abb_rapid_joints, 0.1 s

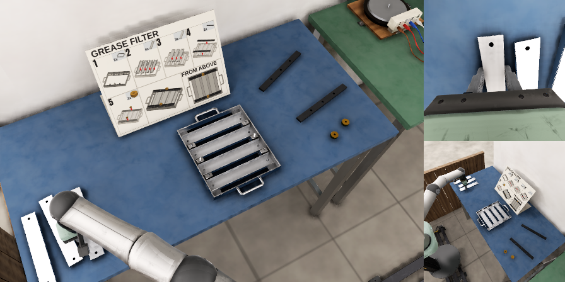R joints -36 65 -6 44 6 71 31, 630 399 16, -1 0 -100, 0 100 0, 39. Torso joints 505. Base. Camera 198 268 1113, 44 -25 -86, -45 -89 3
MoveAbsJ [-36.3,65.2,-6.5,43.9,6.4,71.4,31.4], vmax, fine, tool0;
g_MoveTo 39.3;
Set_torso [504.6];
Set_base [0.0,0.0,0.0];

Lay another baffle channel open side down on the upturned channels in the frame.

MoveAbsJ [-36.2,63.4,-7.2,43.5,6.8,73.6,34.7], vmax, fine, tool0;
g_MoveTo 0.0;
Set_base [0.0,-0.2,0.0];
